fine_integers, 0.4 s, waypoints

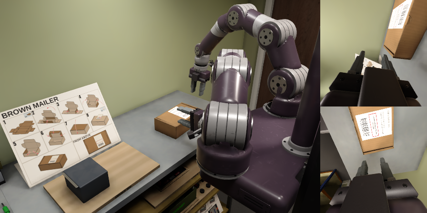R 524 -310 166, 11 -1 -99, 99 8 11, 39. L 444 -93 144, 100 -3 -8, -8 1 -100, 52. Base. Camera -187 637 682, 64 -61 -46, -70 -71 -3
52409,-30981,16572,20692,22461,1040,3925,44366,-9295,14397,-12536,12915,-11862,5162,0,0,0

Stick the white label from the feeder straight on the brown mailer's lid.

52238,-36381,18171,20633,22412,915,4425,43976,-4116,16539,-12536,12796,-11847,5162,7,7,-1
